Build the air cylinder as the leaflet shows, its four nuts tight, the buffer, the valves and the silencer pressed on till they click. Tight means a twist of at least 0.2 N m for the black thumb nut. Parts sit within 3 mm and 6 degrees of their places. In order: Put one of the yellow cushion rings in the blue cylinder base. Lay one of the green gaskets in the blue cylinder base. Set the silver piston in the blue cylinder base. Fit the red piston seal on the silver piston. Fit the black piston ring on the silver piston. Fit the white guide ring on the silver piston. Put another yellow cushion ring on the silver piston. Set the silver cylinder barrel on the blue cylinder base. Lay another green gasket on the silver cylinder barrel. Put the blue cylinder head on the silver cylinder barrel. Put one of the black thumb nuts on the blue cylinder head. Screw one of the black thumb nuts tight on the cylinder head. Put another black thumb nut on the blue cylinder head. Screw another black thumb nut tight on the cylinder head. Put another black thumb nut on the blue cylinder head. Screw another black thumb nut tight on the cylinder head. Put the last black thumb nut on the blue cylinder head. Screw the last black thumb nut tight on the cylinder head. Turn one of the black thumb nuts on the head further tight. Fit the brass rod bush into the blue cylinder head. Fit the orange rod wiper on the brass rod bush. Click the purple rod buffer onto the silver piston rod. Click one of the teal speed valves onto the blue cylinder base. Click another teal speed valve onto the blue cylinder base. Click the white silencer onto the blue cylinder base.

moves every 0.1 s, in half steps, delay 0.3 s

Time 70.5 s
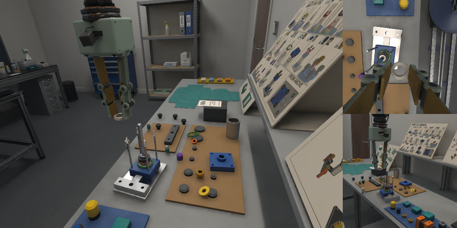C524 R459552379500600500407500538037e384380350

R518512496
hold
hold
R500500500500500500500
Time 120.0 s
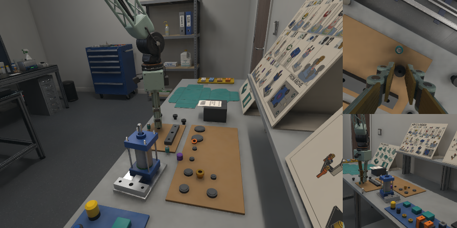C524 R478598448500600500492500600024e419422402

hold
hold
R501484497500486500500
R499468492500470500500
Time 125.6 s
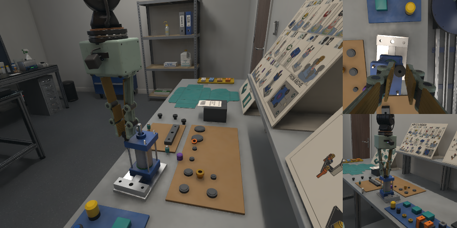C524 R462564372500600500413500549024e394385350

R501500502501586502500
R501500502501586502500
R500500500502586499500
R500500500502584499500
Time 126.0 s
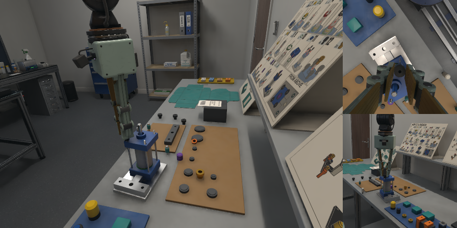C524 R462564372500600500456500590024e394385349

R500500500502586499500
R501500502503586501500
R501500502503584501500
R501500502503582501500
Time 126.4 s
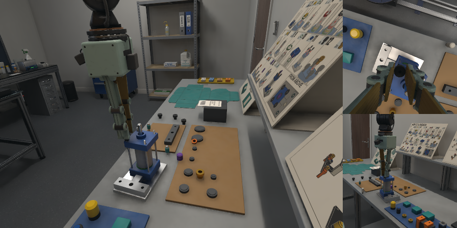C524 R462564372501600500517500599024e394385350

R500500500502584499500
R500500500500586500500
R501500502500586500500
R501500502502584499500
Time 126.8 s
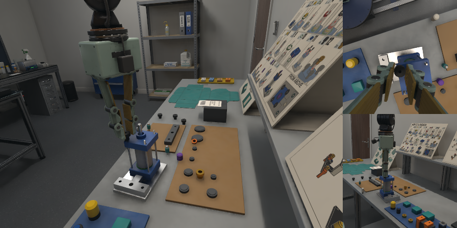C524 R462564372500600500571500571024e395385349

R501500502502584499500
R501500502502586499500
R501500502500586500500
R501500502500584500500
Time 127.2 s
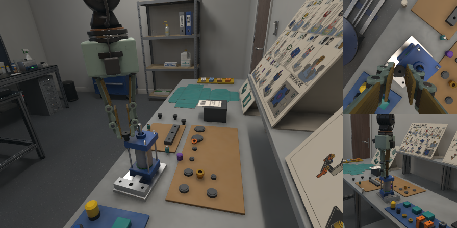C524 R462564372500600500599500517024e395385349

R501500502502584499500
R500500500502584499500
R500500500503584501500
R501498502501576502500
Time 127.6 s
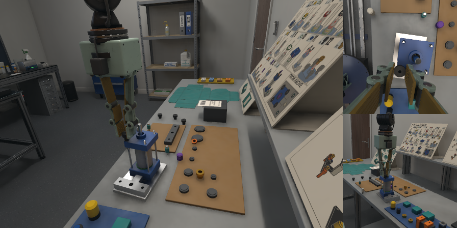C524 R462564372500600500590500456024e395385350

R501498502500548500500
hold
hold
R500498500502500499515
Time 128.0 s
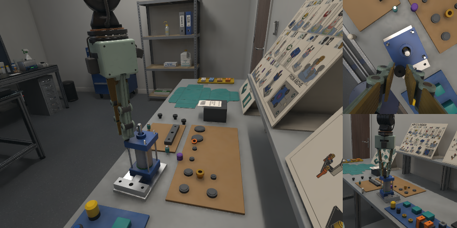C524 R462564372500600500552500415024e395385349

R500498500500502500507
hold
R501500502
R500502500500498500500
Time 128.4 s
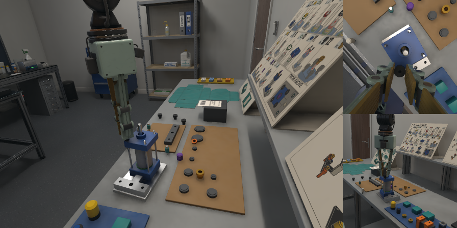C524 R462564372500600500549500413027e394385349

R500502500500478500500
R500500500500446500500
R500500500500422500500
R500500500500414500500
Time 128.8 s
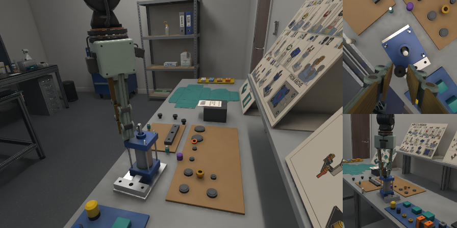C524 R462564372500600500549500413031e394385350

R500500500500416500500
R500500500500416500500
R500500500500416500500
R500500500500416500500
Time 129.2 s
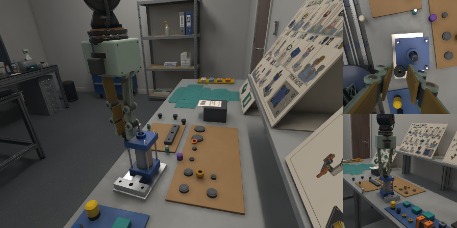C524 R462564372500600500584500446031e395385350

R500500500500416500500
R500500500500416500500
R500500500500416500500
R500500500500416500500
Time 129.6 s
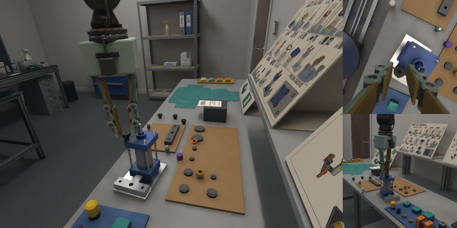C524 R462564372500600500599500511031e394385349

R500500500500416500500
R502500499500416500500
R500500500499416498500
R500500500499416498500
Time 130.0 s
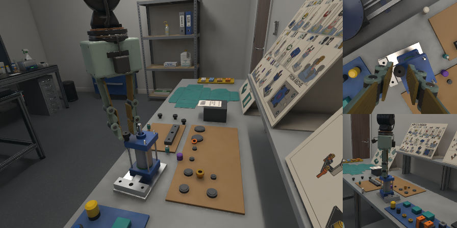C524 R462564372500600500575500567031e395385349

R500500500500416500500
R500498500498416501500
R500500500498416501500
R498500501500416500500
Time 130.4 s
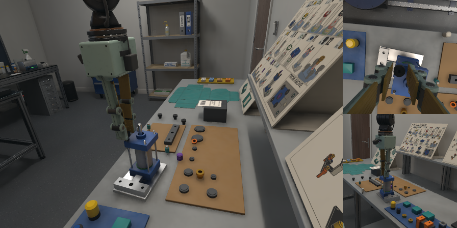C524 R462564372501600500522500597031e394385349

R501500497500416500500
R500500500500416500500
R500500500500416500500
R500500500500418500500
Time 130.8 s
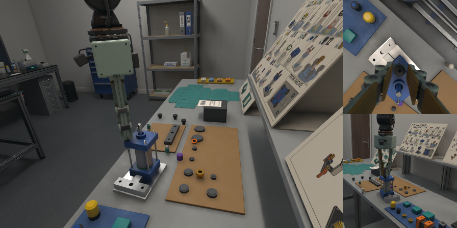C524 R462564372500600500462500593031e394385350

R500500500500416500500
R500500500500416500500
R500500500500416500500
R500500500500416500500
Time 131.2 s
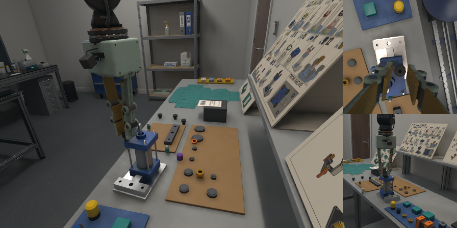C524 R462564372500600500416500554031e395385349

R500500500499416498500
R500500500500416500500
R500498500500416500500
R502500499500416500500
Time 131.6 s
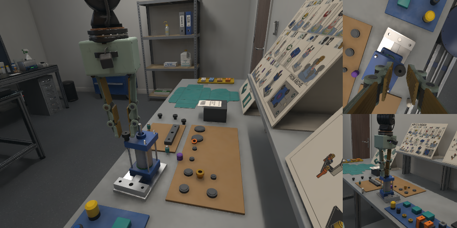C524 R462564372500600500400500495031e395385349

R500500500500416500500
R500500500500416500500
R500500500500416500500
R500500500500416500500
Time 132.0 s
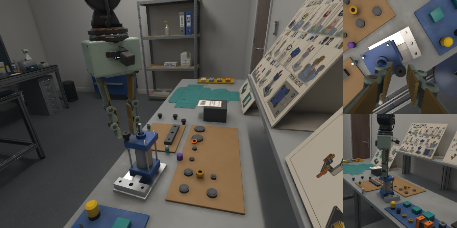C524 R462564372500600500421500439031e395385349

R500500500500416500500
R500500500500416500500
R500500500500426500500
R500500500500458500500
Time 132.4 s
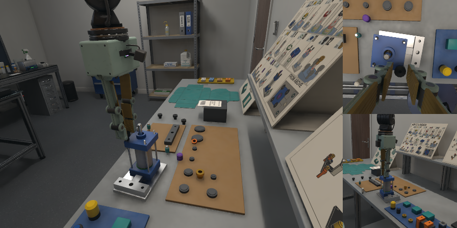C524 R462564372500600500471500404031e395385349

hold
hold
R500500500500500500483
hold
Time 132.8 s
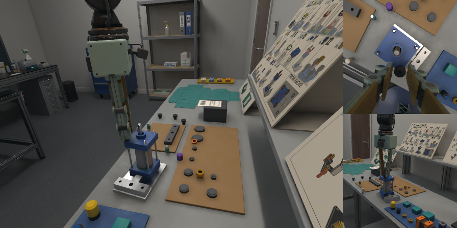C524 R462564372500600500513500401031e395385349

hold
hold
hold
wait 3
R498500501502510499500
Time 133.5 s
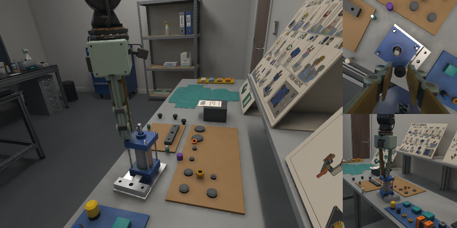C524 R462564372500600500513500401031e395385350

R498500501502542499500
R500500500500570500500
R500500500501584502500
R500500500501586502500
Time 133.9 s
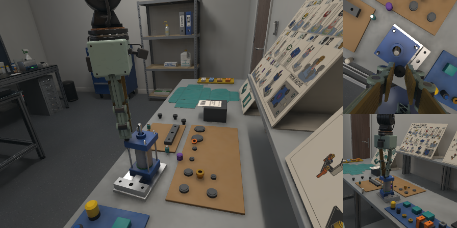C524 R462564372500600500512500401024e394385349

R498500501500586500500
R498500501500584500500
R498500501502584499500
R501500502502584499500
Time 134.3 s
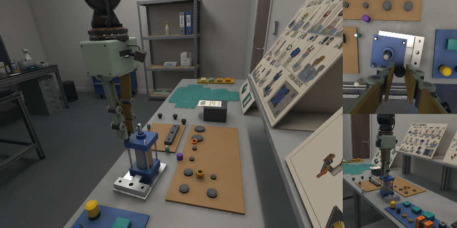C524 R462564372500600500464500407024e395385349

R499500503500584500500
R501500502500584500500
R501500502502584499500
R501500502502584499500
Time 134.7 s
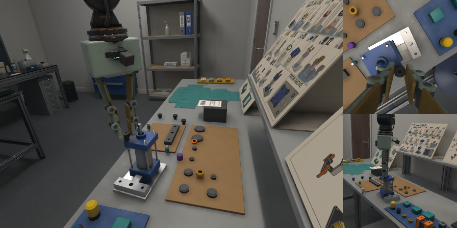C524 R462564371500600500413500451024e394385349

R501500502502584499500
R501500502502584499500
R501500502502584499500
R501500502500586500500
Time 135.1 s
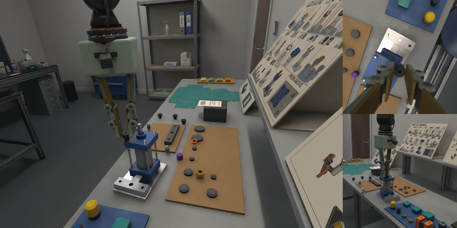C524 R462564371500600500400500503024e394385349

R501500502500586500500
R501500502502584499500
R503500501502584499500
R503500501502584499500
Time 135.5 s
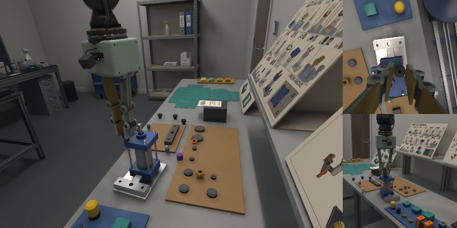C524 R461564371500600500425500566024e394385350

R503500501500584500500
R503500501502584499500
R503498501502584499500
R503498501502584499500
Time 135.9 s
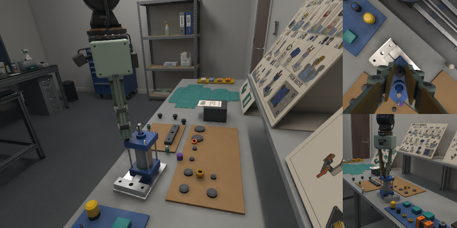C524 R461564372500600500477500597024e394385350

R503498501500584500500
R502498499502584499500
R502498499502584499500
R502498499500584500500
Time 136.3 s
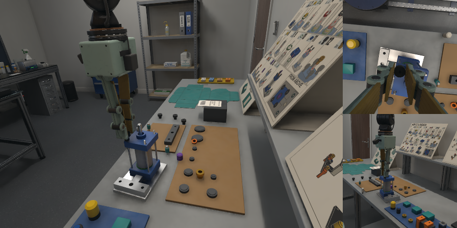C524 R461564372500600500537500593024e394385350

R502498499500584500500
R502498499500584500500
R502498499500584500500
R502498499500584500500
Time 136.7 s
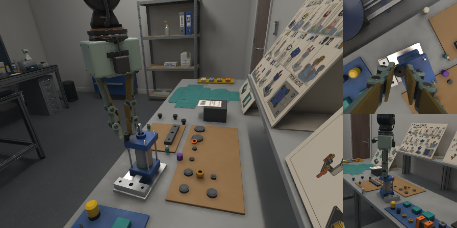C524 R462564372500600500584500554024e394385349

R502498499500584500500
R500498500500584500500
R500498500500584500500
R500498500500584500500
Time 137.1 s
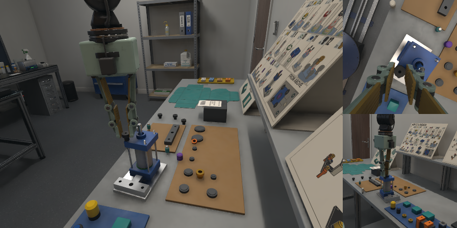C524 R462564372500600500600500496024e395385349

R500498500500584500500
R500498500500582500500
R500498500500556500500
R500498500500524500500
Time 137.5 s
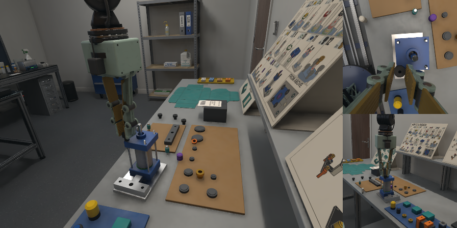C524 R462564372500600500579500439024e395385349

hold
hold
hold
hold
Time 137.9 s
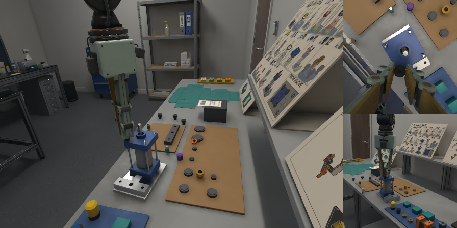C524 R462564372500600500549500413024e395385349

hold
R500496500
hold
hold
R500496500500500500515
R500496500500500500507
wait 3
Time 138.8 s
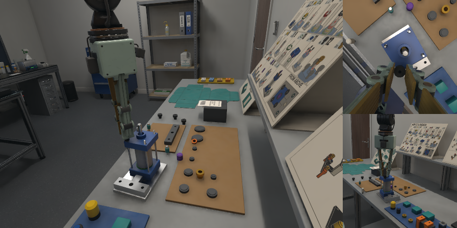C524 R462564372500600500549500413029e395385349

hold
R500500500500488500500
R500500500500456500500
R500500500500428500500
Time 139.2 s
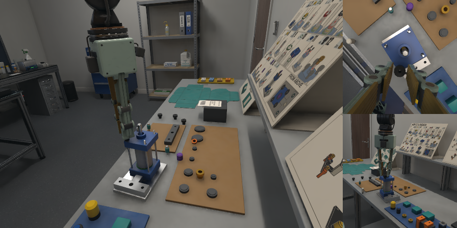C524 R462564372500600500549500413031e394385349

R500500500500416500500
R500500500500416500500
R500500500500416500500
R500500500500416500500
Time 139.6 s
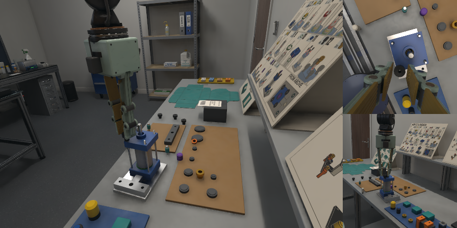C524 R462564372500600500571500430031e394385349

R500500500500416500500
R500500500500416500500
R500500500500416500500
R499500498500416500500
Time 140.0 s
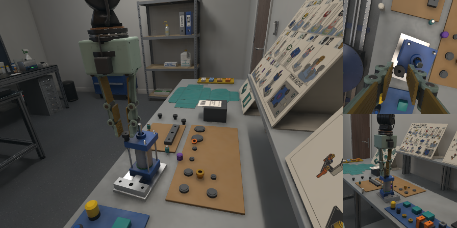C524 R462564372500600500599500484031e394385349

R499500498500416500500
R500500500500416500500
R501500502500416500500
R500500500500416500500
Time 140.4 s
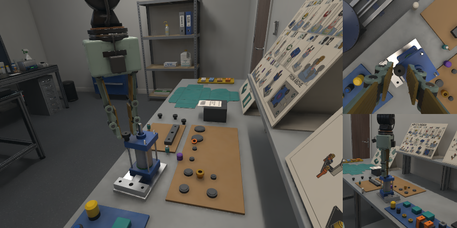C524 R462564372500600500586500550031e394385349

R500500500500416500500
R500500500499416498500
R500500500499416498500
R498500501500416500500
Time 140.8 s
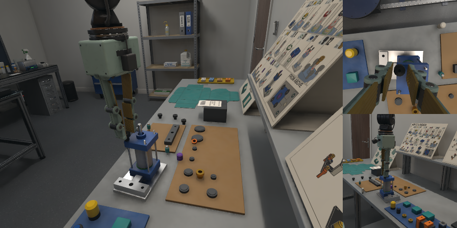C524 R462564372500600500548500587031e394385349

R500500500500416500500
R500500500500416500500
R500500500500416500500
R500500500500416500500
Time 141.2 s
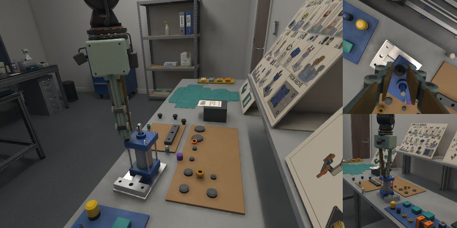C524 R462564372500600500481500598031e394385349

R500500500500416500500
R500500500499416498500
R500500500499416498500
R500500500498416501500
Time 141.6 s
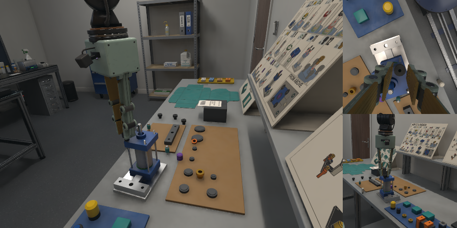C524 R462564372500600501428500569031e394385349

R500500500498416501500
R500500500500416500500
R499500498500416500500
R502500499500418500500
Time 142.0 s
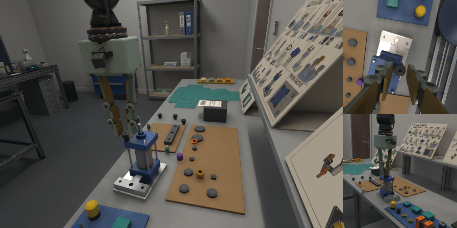C524 R462564372500600500401500515031e394385349

R501502502500416500500
R498500501500416500500
R500500500500416500500
R500500500500416500500
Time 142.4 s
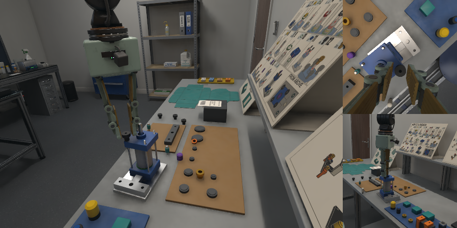C524 R462564372500600500410500456031e394385349

R500500500500416500500
R500500500500416500500
R500500500500416500500
R500500500500420500500
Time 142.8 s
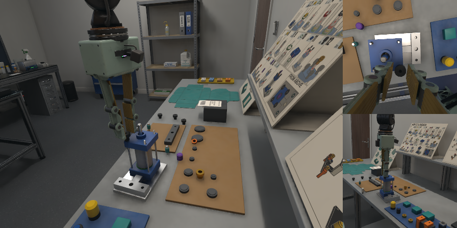C524 R462564372500600500452500412031e394385349

R500500500500448500500
R500500500500480500500
hold
R500500500500500500484
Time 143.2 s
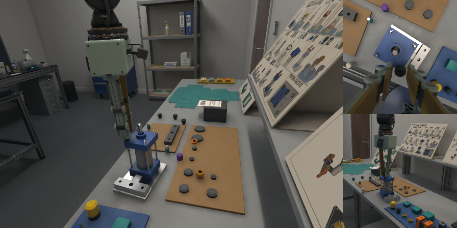C524 R462564372500600500509500400031e394385349

hold
hold
hold
R500500500
hold
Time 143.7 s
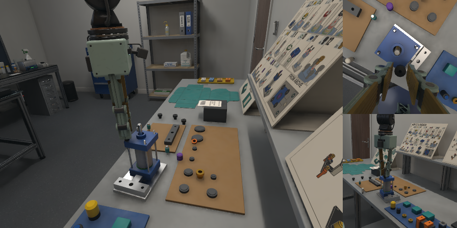C524 R462564372500600500513500401030e394385349

R500500500500504500500
R500500500500532500500
R500500500500564500500
R500500500500580500500
R500500500500584500500
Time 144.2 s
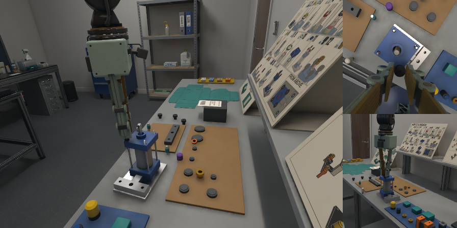C524 R462564372500600500512500401024e394385349

R500500500500584500500
R500500500500584500500
R500500500500584500500
R500500500500584500500
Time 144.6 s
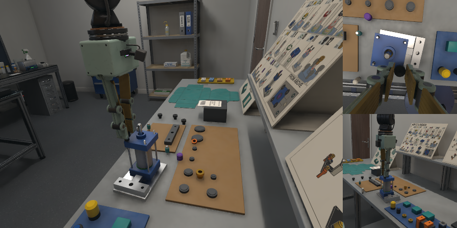C524 R462564372500600500461500408024e394385349

R500500500500584500500
R501500502500584500500
R501500502500584500500
R501500502500584500500
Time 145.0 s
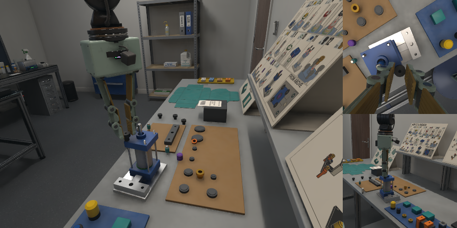C524 R462564372500600500415500447024e394385349

R500498500502584499500
R500498500502584499500
R501498502502584499500
R501498502500584500500
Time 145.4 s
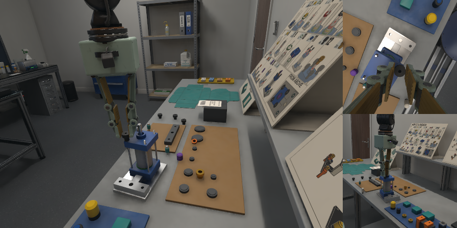C524 R462564371500600499400500506024e394385350

R501498502500584500500
R501498502500584500500
R501498502500584500500
R503498501502584499500
